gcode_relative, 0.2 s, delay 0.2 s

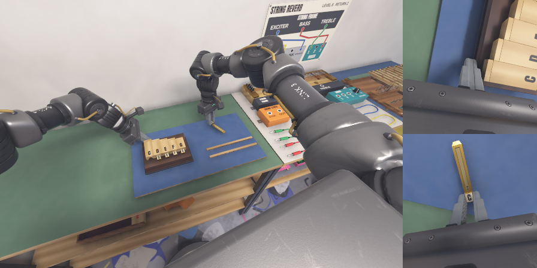R 618 -312 42, -13 -5 -99, -35 94 0, 14. L 622 -4 46, -5 -47 -88, -100 10 0, 0. Base. Camera 122 -33 603, 59 -27 -76, -42 -91 0

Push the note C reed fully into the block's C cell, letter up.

T1 G91 G1 X-18.9 Y28.9 Z16.9 A0.2 B-0.1 C11.4 S0.0
T2 G91 G1 X0.0 Y0.0 Z0.0 A0.0 B0.0 C0.0 S0.2
